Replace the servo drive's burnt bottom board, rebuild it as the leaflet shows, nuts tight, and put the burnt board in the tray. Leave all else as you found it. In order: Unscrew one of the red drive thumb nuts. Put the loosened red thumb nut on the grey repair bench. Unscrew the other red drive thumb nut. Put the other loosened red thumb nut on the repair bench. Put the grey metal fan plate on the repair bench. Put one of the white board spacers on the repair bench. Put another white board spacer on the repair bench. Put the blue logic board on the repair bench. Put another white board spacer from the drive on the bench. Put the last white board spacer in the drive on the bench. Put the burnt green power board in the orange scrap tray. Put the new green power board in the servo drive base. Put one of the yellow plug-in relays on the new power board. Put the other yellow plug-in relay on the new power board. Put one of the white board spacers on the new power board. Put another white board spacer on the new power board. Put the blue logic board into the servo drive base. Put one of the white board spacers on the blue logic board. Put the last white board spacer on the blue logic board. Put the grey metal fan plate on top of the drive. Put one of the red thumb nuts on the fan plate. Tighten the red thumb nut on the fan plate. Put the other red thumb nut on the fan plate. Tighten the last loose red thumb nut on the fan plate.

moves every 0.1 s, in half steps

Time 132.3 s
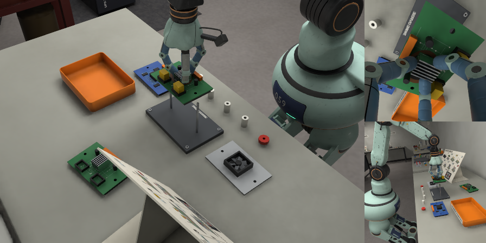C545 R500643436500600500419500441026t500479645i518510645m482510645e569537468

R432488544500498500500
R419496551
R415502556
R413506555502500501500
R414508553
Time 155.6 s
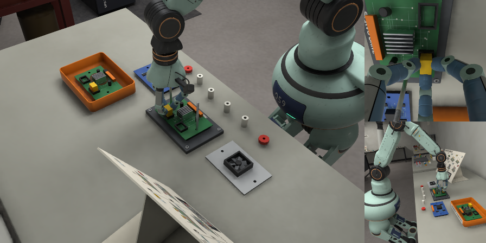C545 R491671435500600500401500485013t500486647i514508647m490507646e549548460

Rt501511494i489489493m506495497
hold
hold
R500502500
R500506500
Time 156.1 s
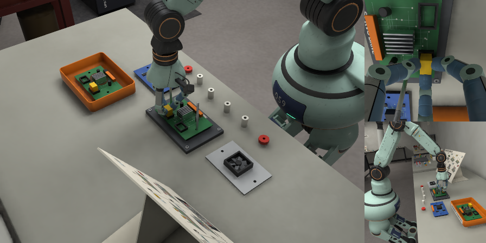C545 R491671435500600500401500485013t500486647i514508647m489507646e549548460

R500508500
R500506500
R500506500
R500508500
hold
R500500500
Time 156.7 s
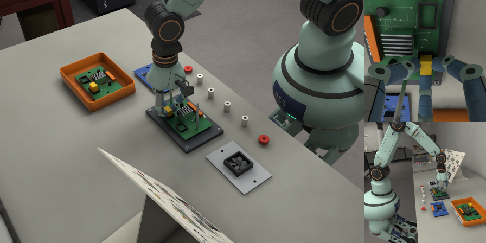C545 R491673435500600500401500485013t500486647i514508646m489507646e548549459

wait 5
Rt501506498i494494497m503497498
Rt500501500i499499500m501500500
Rt500498500i502501500m498501500
Rt500496500i503502500m496502500
Rt500492499i507503499m492504499
Rt500492499i507503499m492504500
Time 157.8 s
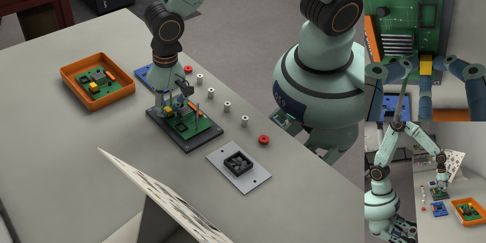C545 R491673436500600500401500485021t500481647i517511647m486509646e548549459

Rt500495500i503501500
Rt500499500
R501490498
R501470498
R500444500
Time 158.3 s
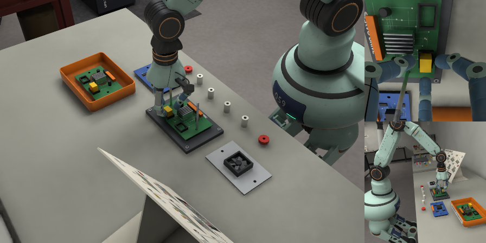C545 R491670435500600500401500485031t500477647i520512647m480512646e549547460

R502422501
R500416500
R499430502500502500500
R488452508500506500500
R467468515500514500500
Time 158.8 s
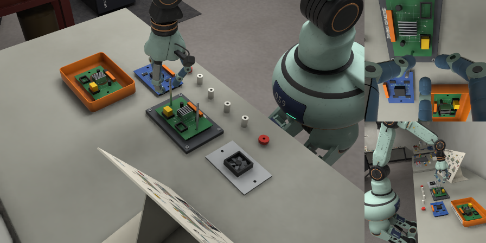C545 R490651436499600500401499487031t500477647i520512647m480512646e558542464

R444482527501526498500
R421492539501538498500
R409500546500550500500
R406506547500558500500
R406512547502562501500
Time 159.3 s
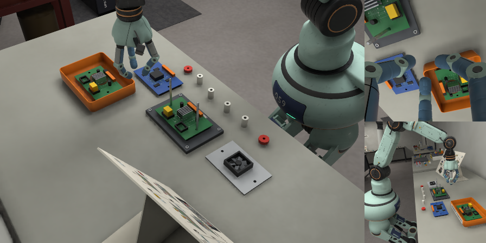C545 R468649446501600500403501526031t500477647i520512647m480512646e545549465

R409520546501562503500
R410526547501562503500
R411532545501560503500
R417544541499554502500
R432554533499542502500
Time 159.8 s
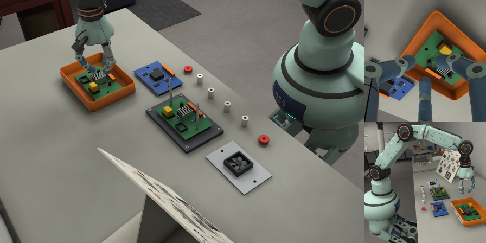C545 R444657458501600500433501574031t500477647i520512647m480512646e525566468

R452558524501530503500
R475552511501518503500
R493538501
hold
R500504500
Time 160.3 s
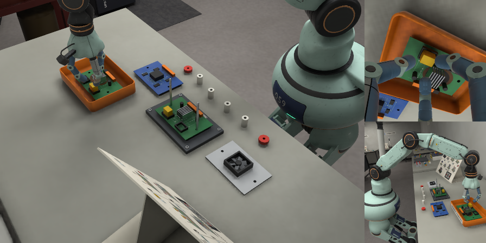C545 R437668461500600500445500583031t500477647i520512647m480512646e519576470

hold
hold
R501516498
R501532498500498500500
R500532500
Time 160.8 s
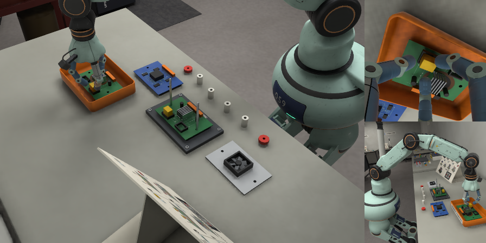C545 R437672461500600500444500583031t500477647i520512647m480512646e518577469

R500522500
R500512500
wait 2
R500500500
Rt500505500i496497500m504498500
hold
